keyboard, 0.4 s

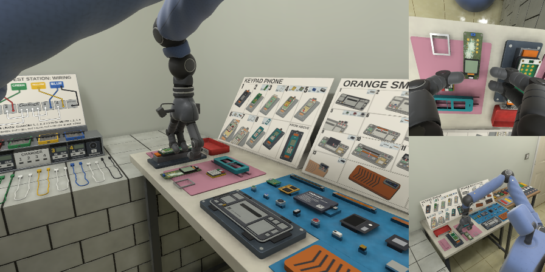R -64 250 757, -1 100 3, -52 -3 86, 48, tips 0 -36 159, 15 34 160, -15 34 160. Base. Camera 303, -1 25 97, 100 3 0

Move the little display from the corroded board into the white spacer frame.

> d3 f22 s8
